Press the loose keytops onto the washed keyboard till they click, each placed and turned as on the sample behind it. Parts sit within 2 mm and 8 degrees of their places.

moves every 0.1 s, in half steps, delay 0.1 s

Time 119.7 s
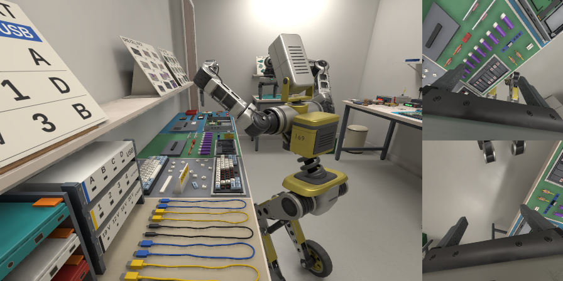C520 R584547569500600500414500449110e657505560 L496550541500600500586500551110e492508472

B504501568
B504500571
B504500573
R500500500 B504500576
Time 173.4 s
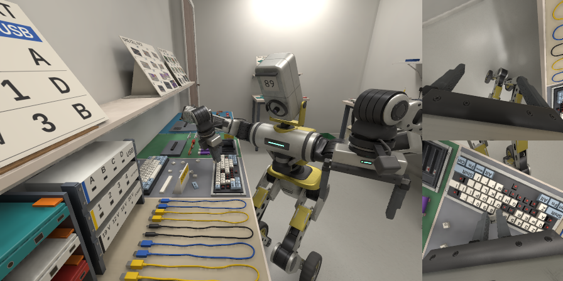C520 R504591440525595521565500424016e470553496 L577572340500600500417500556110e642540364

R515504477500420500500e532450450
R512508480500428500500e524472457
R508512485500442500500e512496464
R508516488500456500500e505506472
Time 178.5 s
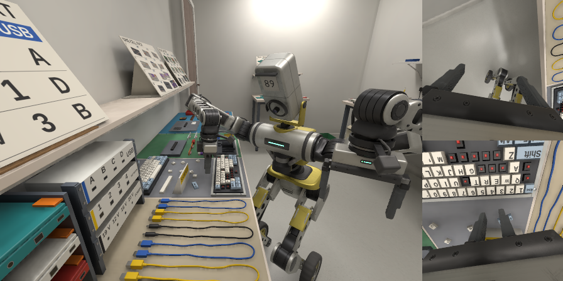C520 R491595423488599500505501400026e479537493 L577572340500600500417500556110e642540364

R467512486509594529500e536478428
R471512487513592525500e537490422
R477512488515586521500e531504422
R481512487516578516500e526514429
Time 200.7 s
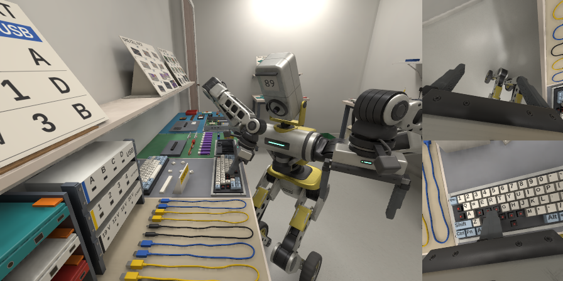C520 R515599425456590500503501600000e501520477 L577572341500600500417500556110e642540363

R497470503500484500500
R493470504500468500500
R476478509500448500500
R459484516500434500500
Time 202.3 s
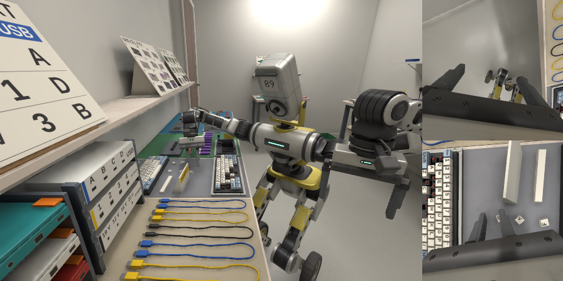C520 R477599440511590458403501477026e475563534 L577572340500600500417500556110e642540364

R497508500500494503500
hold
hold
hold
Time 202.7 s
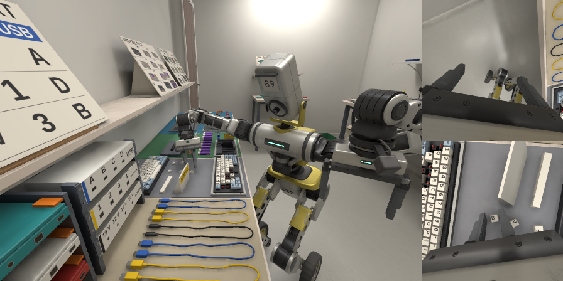C520 R475601440514590459405500468026e474564534 L577572340500600500417500556110e642540364

R500510500500502500500
R500522500
R500522500
R500514500
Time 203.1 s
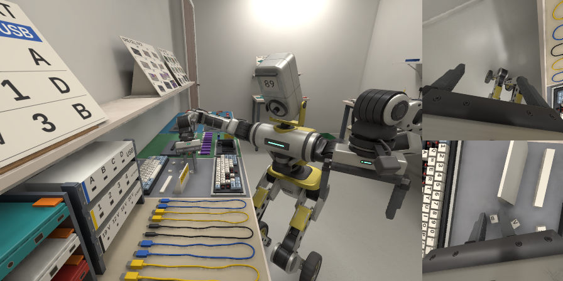C520 R475604440514590459405500469026e474564534 L577572340500600500417500556110e642540364

R500508500
R500502500500500500489
hold
hold
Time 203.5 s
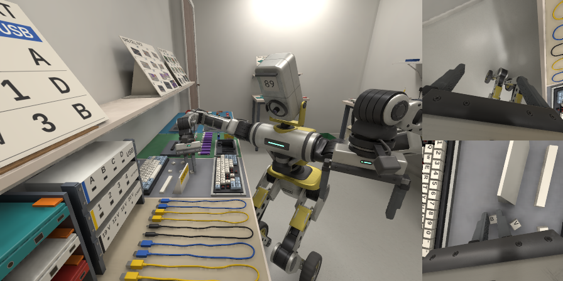C520 R475605440514590459405500469017e474565534 L577572340500600500417500556110e642540364

R500500500500500500496
R500498500
R500488500
R502474499500504500500
R512464498500518500500
R524460498500536500500e507480505
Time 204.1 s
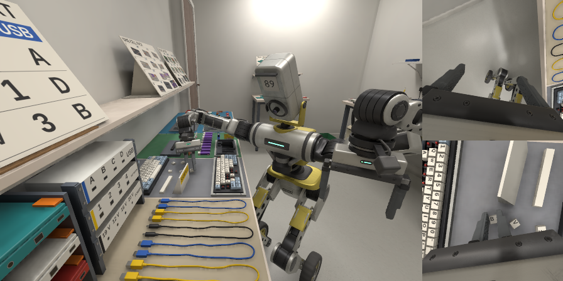C520 R475601440512590458404500472017e475563534 L577572340500600500417500556110e642540364

R539462496500554500500e508470501
R549468493500566500500
R555476491500574500500
R556482490500580500500
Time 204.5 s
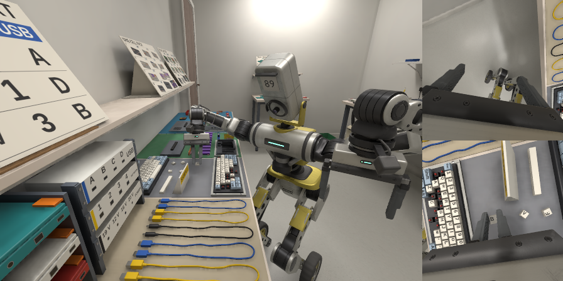C520 R484594439493590457401499515017e476555531 L577572340500600500417500556110e642540364

R559488490500582497500e513414437
R561492489500582497500
R562494490499584498500
R565500490499588498500
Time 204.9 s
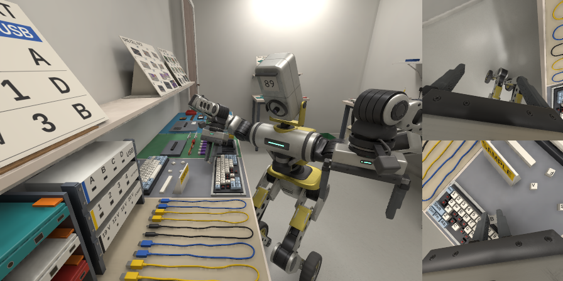C520 R496591437472590467423499563017e479540520 L577572340500600500417500556110e642540364

R566504492499586498500e567414390
R560506491499578498500e571432401
R552510493499568498500e563454419
R542516494499554498500
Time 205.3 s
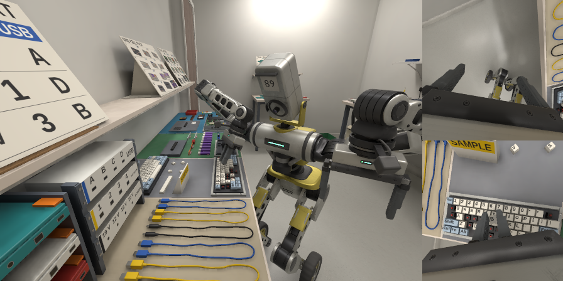C520 R510592435457590489475500597017e492522497 L577572340500600500417500556110e642540364

R527516495500536500500
R512514498
R501510502
R498506501499500498500
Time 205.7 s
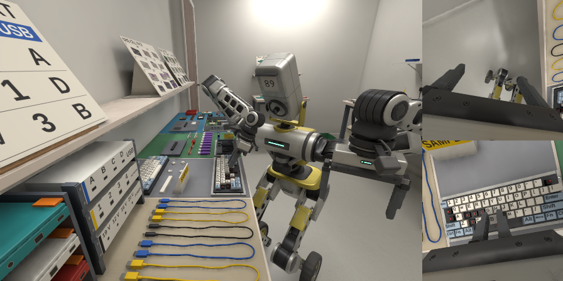C520 R516595434456590502503500600017e499518486 L577572340500600500417500556110e642540364

R500502500
hold
hold
R500510500
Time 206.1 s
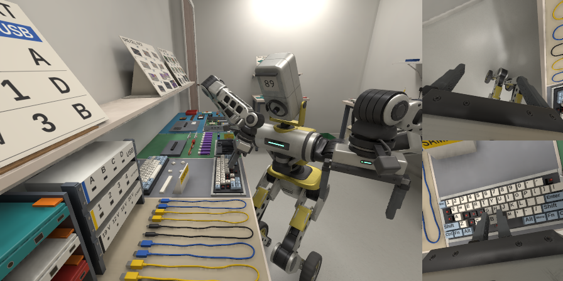C520 R516596434456590501504500600017e499518486 L577572340500600500417500556110e642540364

R498518501
R498518501
R500512500
hold
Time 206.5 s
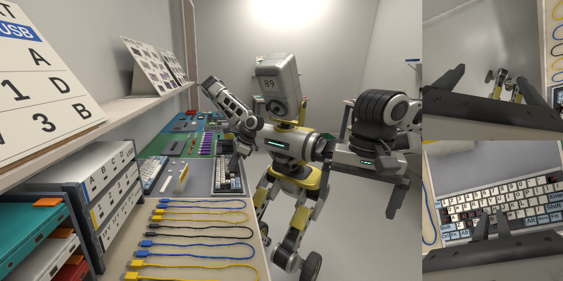C520 R516599434456590501503500600017e499519485 L577572340500600500417500556110e642540364

R499502498500502500510
R499500498500500500505
R500498500
R501488502500500500503
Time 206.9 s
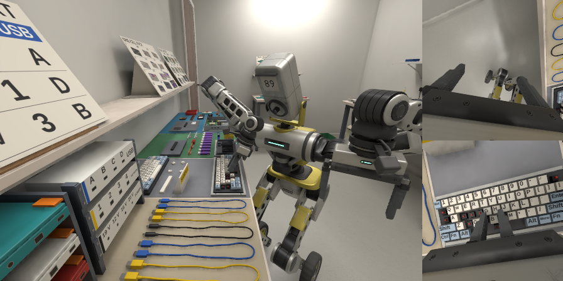C520 R516599434456590501503500600022e499519485 L577572340500600500417500556110e642540364

R500480500
R502486499
hold
R500500500
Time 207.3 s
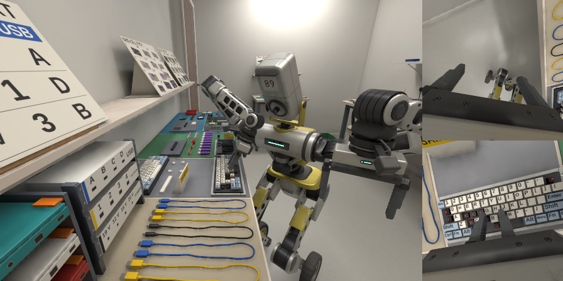C520 R516596434457590501504500600025e499519486 L577572340500600500417500556110e642540364

hold
hold
hold
R500500500500500500475
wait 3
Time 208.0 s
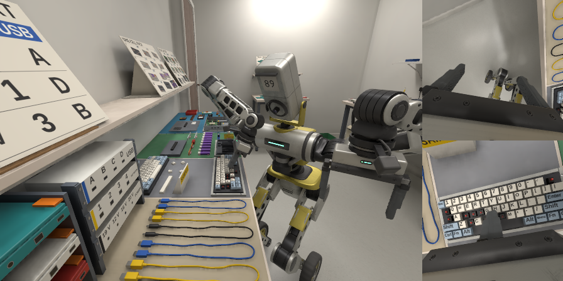C520 R516596434456590501504500600000e499518486 L577572340500600500417500556110e642540364

R500506500
R500516500
R500522500
R500522503
R500520503502500499500
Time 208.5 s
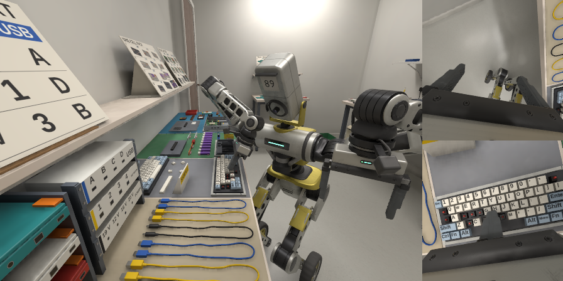C520 R516599434456590501504501600000e499519484 L577572340500600500417500556110e642540364

hold
hold
R500500503
R500482503502498499526
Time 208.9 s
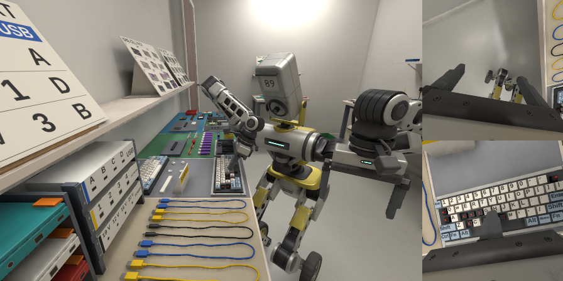C520 R516599434456590501504501600000e499519484 L577572341500600500417500556110e642540363

R493470504500494500500
R483468504500486500500
R456478510500476500500
R430490519500468500500
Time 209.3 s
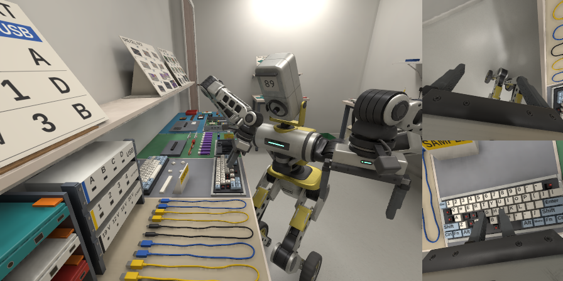C520 R514594435456590499498500600026e497519489 L577572340500600500417500556110e642540364

R405500524500464500500
R393506524500460500500e438568606
R386514525500456500500e449580610
R383518522501454502500
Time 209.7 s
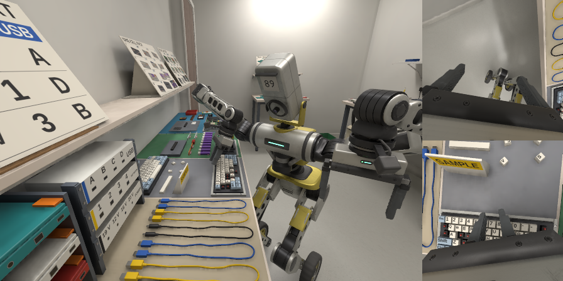C520 R495593440459590487471500596026e484530509 L577572340500600500417500556110e642540364

R385520515501458502500
R394520510498462501500
R413520499498468501500
R435518491501476502500
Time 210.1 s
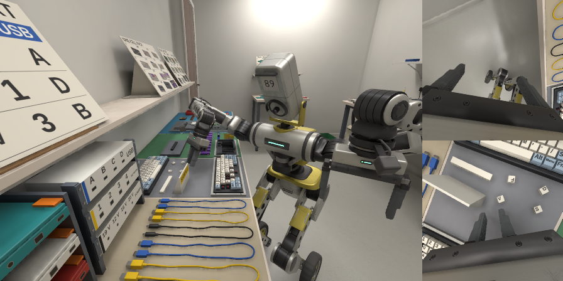C520 R468598444466590473440501580026e476552530 L577572340500600500417500556110e642540364

R464512491501486502500
R489508496
R499504498
hold
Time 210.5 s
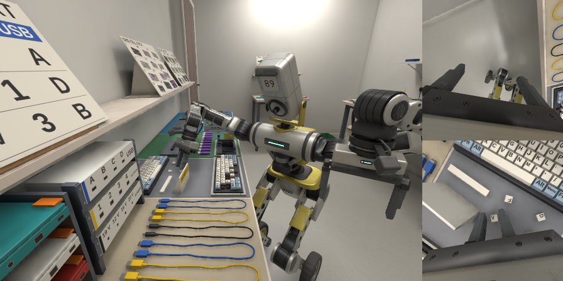C520 R461601442468590471433500574026e476554530 L577572340500600500417500556110e642540364

hold
R502512499500502500500
R502522499
R500522500
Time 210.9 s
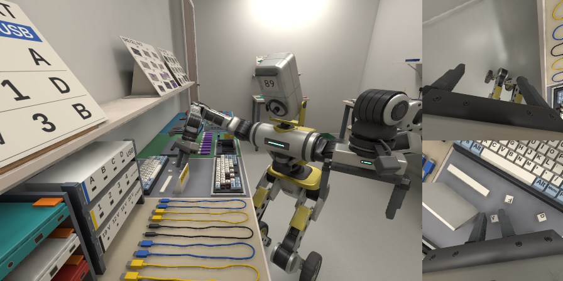C520 R461602442467590471433500575026e476554530 L577572340500600500417500556110e642540364

R500514500e496514501
R500506500
R500502500500502500489
hold
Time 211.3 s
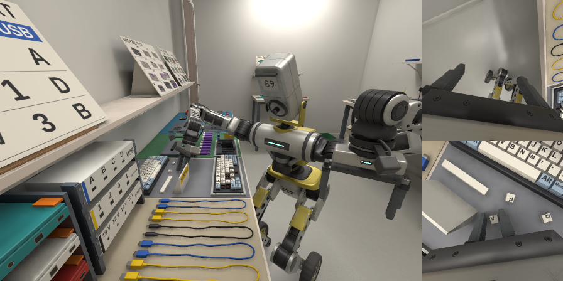C520 R461605442468590471434500575026e475556530 L577572340500600500417500556110e642540364

R500500500500500500500
R500500500500500500497
R500498500
R500488500500500500497
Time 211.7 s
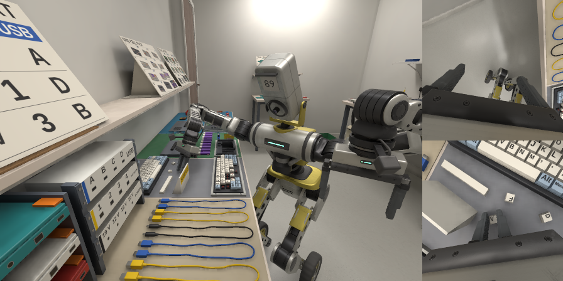C520 R461605442467590472434500575017e475556530 L577572340500600500417500556110e642540364

R503474500
R519464505500508500500
R539458509498518501500
R562460503498526501500
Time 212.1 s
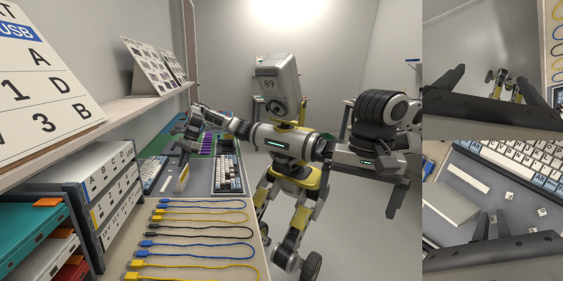C520 R464599443466590473438500578017e475554530 L577572340500600500417500556110e642540364

R580468493500532500500
R594476482502538499500e517420426
R603482474502542499500e528410406
R607490469500542500500e538416393
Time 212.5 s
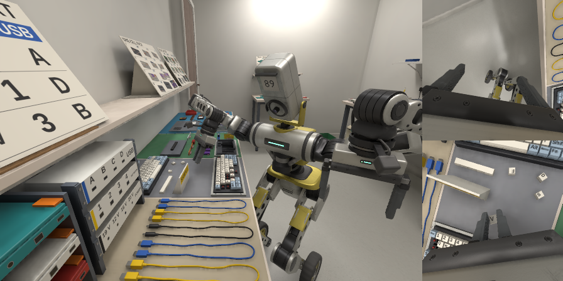C520 R483592440460590482460500592017e478542520 L577572340500600500417500556110e642540364

R607496466499542498500e548428389
R601502465499540498500e555440391
R592508467500536497500e557456400
R575512471500530497500
